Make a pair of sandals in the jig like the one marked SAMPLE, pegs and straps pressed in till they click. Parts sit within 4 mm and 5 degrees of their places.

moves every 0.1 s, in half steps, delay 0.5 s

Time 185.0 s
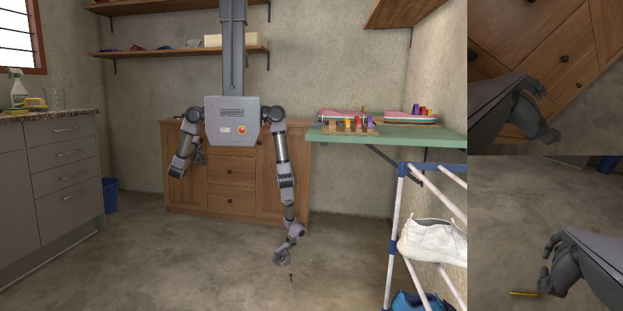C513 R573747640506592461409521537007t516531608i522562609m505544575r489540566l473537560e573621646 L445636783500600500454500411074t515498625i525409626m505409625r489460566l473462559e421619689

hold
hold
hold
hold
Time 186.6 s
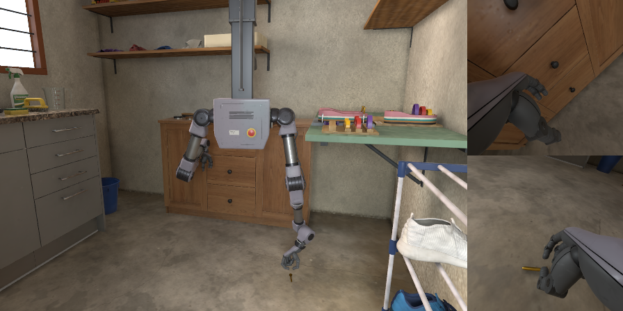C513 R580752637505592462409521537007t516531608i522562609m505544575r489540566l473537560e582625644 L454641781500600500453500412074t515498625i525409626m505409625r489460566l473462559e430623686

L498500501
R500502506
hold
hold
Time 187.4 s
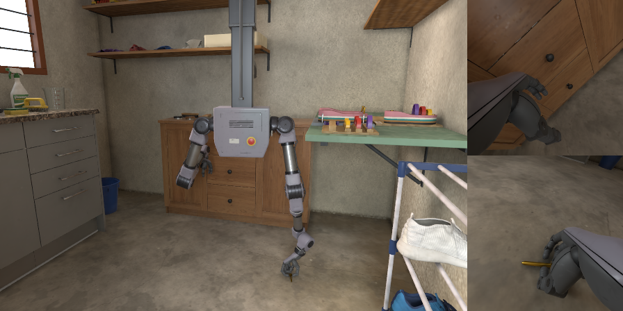C513 R581761638505592462409521537007t516531608i522562609m505544575r489540566l473537560e582635643 L454650781500600500453500412074t515498625i525409626m505409625r489460566l473462559e430632686

Ri500501501
hold
hold
hold
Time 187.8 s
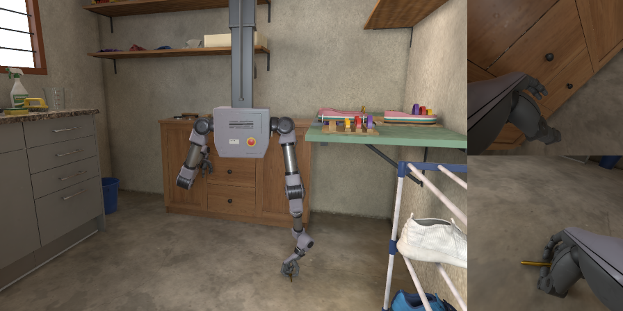C513 R580762637505592461409521537007t516531608i522562609m505544574r489540566l473537560e582636643 L454651780500600500453500412074t515498625i525409626m505409625r489460566l473462559e430634686

Rt500504500i500498501
Rt500505500i500496501
hold
Rt500503500i500496500
R506500500t500502500i500495500
Rt500503500
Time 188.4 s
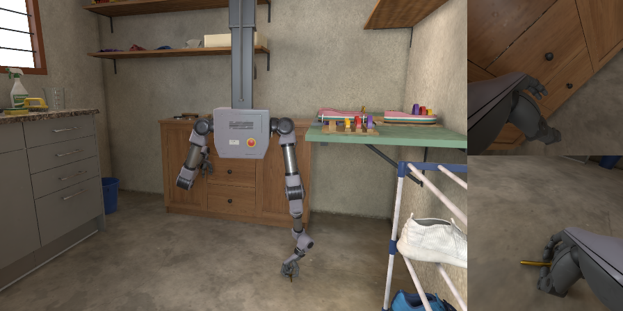C513 R580762637505592461409520537007t516531608i522561609m505544575r489540566l473537560e582636643 L454651781500600500453500412074t515498625i525409626m505409625r489460566l473462559e430634686

Rt500499500i500500501
Rt500501499i500499499m500500499r500500499l500500499
Rt501504497i500496497m500500497r500500497l500500497
Rt501504498i500497498
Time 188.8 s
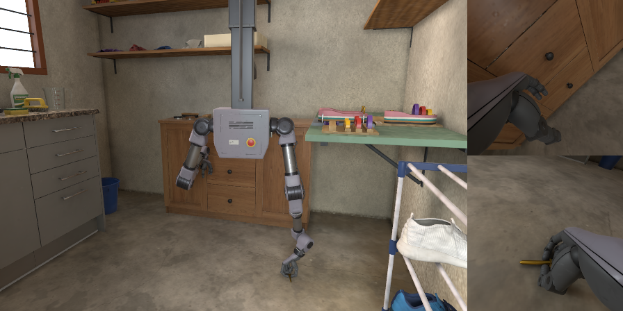C513 R580762637505592462409520537000t516536608i522557609m505544575r489540566l473537560e581636642 L453651781500600500453500412074t515498625i525409626m505409625r489460566l473462559e430634686

R500502500t501504498i500496498m500500497r500500497
Rm500500497r500500497l500500498
Rm500500497l500500498
Rm500500497r500500497l500500498
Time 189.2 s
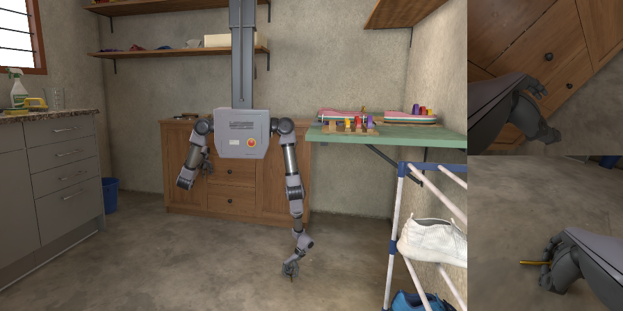C513 R581762637505592462409521537000t515536609i522556610m505544574r489540566l473537559e582636642 L454651781500600500453500412074t515498625i525409626m505409625r489460566l473462559e430634686

R500502500t501504499m500500497r500501497l500500498
Rm500500497l500501498
Rm500500497r500501498l500501498
R500500500t501505498m500500497r500501498l500501498
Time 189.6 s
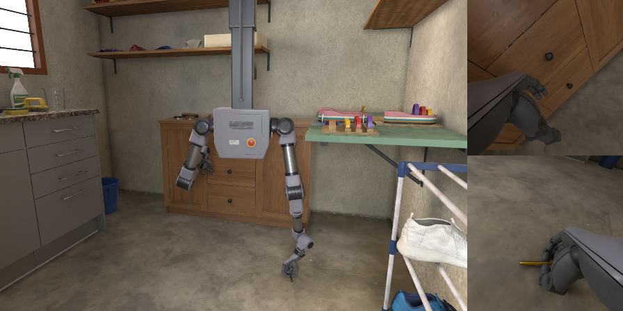C513 R581763637505592462409521537000t515537608i522554609m505544571r489540562l473537556e582636643 L454651781500600500453500412074t515498625i525409626m505409625r489460566l473462559e430634686

hold
hold
Rm500501499r500501499l500501499
hold
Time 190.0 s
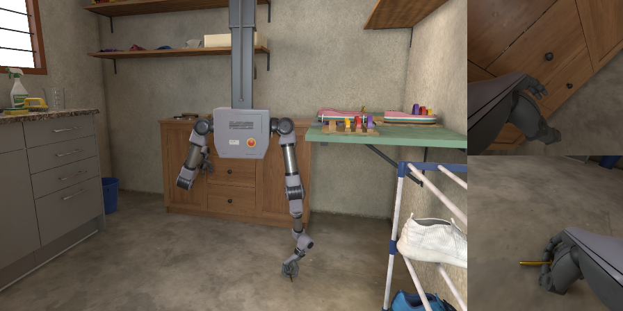C513 R580763637505592462409521537000t515537608i522554608m505544566r488541558l473538553e582636644 L454651781500600500453500412074t515498625i525409626m505409625r489460566l473462559e430634686

hold
R500496500e501496502 L500496500
R500484500e501484502 L500482500e500484500
R500468500e499468498 L500466500e500468500
R500452500e499456484 L500454500e499458503
R500446500e497450472 L500448500e497456503
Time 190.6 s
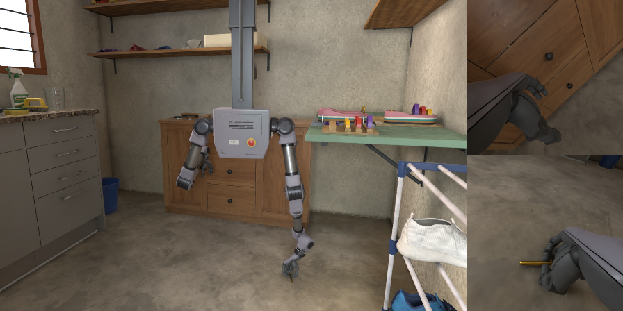C513 R580763637505592462409521537000t515537608i522554609m505545563r488543556l472539551e582636643 L454651781500600500453500412074t515498625i525409626m505409625r489460566l473462559e430634686

R499452498e499454484 L500454500e499458503
R499462498e501460502 L500462500e500460500
R501462502e501462508 L500462500e501460497
R501470504e504466530 L500470500e504460494
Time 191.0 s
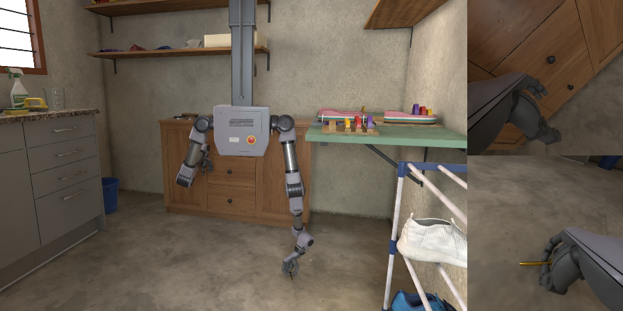C513 R581758637505592461409521537000t515537608i522554609m505545563r488543556l472540551e582633643 L454646781500600500453500412074t515498625i525409626m505409625r489460566l473462559e430631686

Re504484530 L500488500e504478494
hold
hold
hold
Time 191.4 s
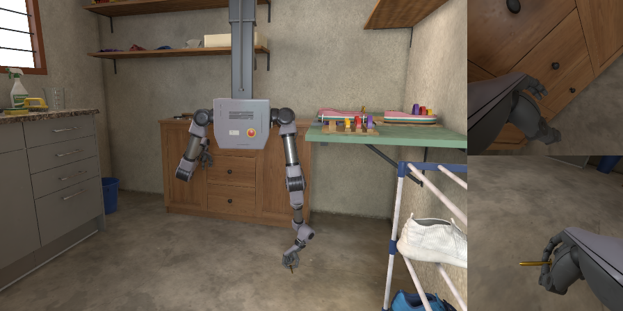C513 R580747637505592461409521537000t515537608i522555609m505545563r488543556l472540551e581623639 L454636781500600500453500412074t515498625i525409626m505409625r489460566l473462559e429621687

hold
B500501500
B502509500
R498500501 B505524500
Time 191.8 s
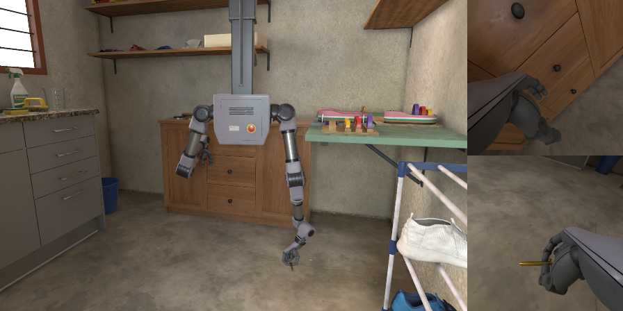C513 R581745638505592462409521537000t515537608i522555609m505545563r488543556l472540551e582619644 L454634781500600500453500412074t515498625i525409626m505409625r489460566l473462559e430616686

B508538501
B509547501
B509547501
B507539501
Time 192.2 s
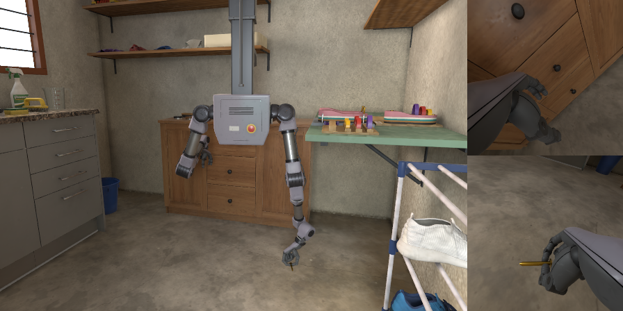C513 R581745637506592461409521537000t515537608i522555609m505545563r488543556l472540551e580619644 L453634781500600500453500412074t515498625i525409626m505409625r489460566l473462559e429616687

B505526500
hold
hold
hold
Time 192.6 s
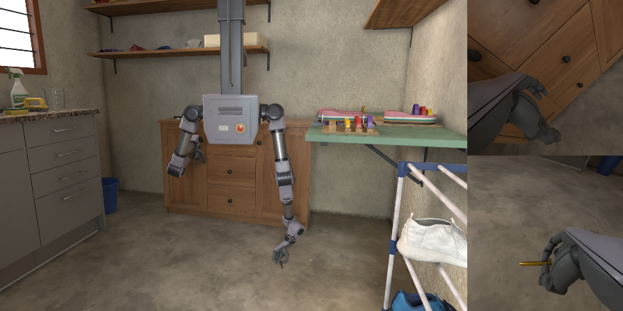C513 R563745644505592462409520537000t515537608i522555609m505545563r488543556l472540551e568619648 L436633786500600500454500411074t515498625i525409626m505409625r489460566l473462559e416616691

hold
hold
hold
hold
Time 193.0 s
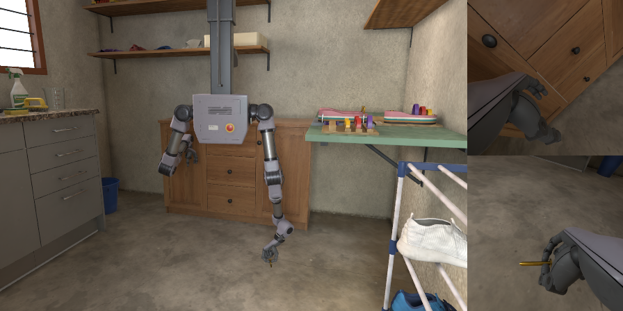C513 R554745647505592462409521536000t515537608i522555609m505545563r488543556l472540551e556619652 L427633789500600500454500411074t515498625i525409626m505409625r489460566l473462559e404616695

hold
hold
hold
hold
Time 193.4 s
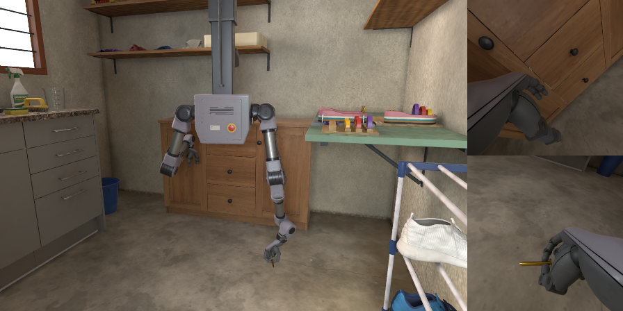C513 R555745646505592462409520536000t515537608i522555609m505545563r488543556l472540551e557619652 L428633789500600500454500411074t515498625i525409626m505409625r489460566l473462559e405616694

R498496501e500496500 L498496501
R500490500e500490500 L500490500e500488500
R502482499e500482500 L502482499e500482500
R500476500e500476500 L502476499e500476500
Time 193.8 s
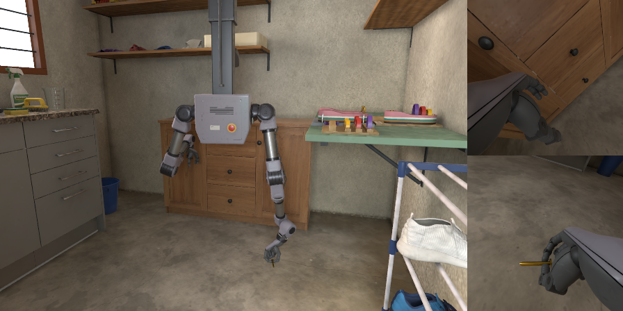C513 R556745646506592462409521536000t515537608i522555609m505545563r488543556l472540551e556619652 L429633789500600500454500411074t515498625i525409626m505409625r489460566l473462559e405616694

R500470500e501470502 L500470500e500468500
R498464501e501464502 L498464501e500462500
R500458500e499458496 L498460501e500460500
R500454500e499456485 L500456500e499458503
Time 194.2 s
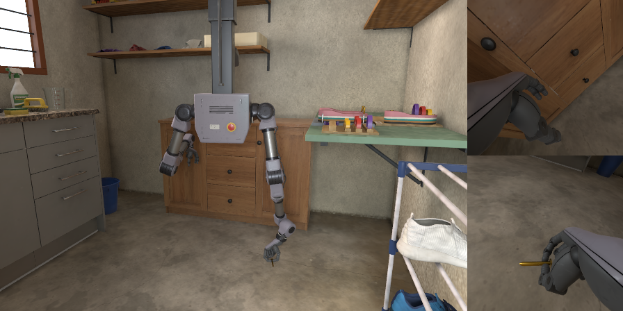C513 R555743646506592462409521536000t515537608i522555609m505545563r488543556l472540551e556618652 L428632789500600500454500411074t515498625i525409626m505409625r489460566l473462559e405615695

R500446500e497452472 L500448500e496456506
R500450500e498454482 L500450500e497458503
R499458498e500458500 L500456500e500458500
R501460502e501460502 L500460500e502458499
